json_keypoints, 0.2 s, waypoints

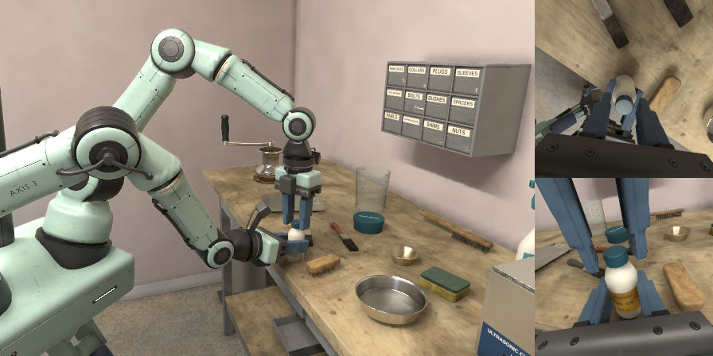R 344 372 44, 46 86 -24, 88 -47 0, 37. L 344 372 99, 0 0 -100, 96 -29 0, 36. Camera 642 -425 467, -40 86 -30, 91 42 0
{"right": {"points": [289.3, 269.5, 72.7, 319.2, 385.6, 43.9, 369.4, 358.7, 44.0]}, "left": {"points": [343.8, 372.1, 218.8, 370.7, 363.5, 98.8, 316.6, 379.8, 98.8]}}

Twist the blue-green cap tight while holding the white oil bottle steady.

{"right": {"points": [289.4, 269.4, 72.7, 321.5, 384.3, 43.8, 367.2, 359.9, 43.8]}, "left": {"points": [344.1, 372.1, 218.9, 371.1, 363.7, 98.9, 316.9, 379.7, 98.9]}}
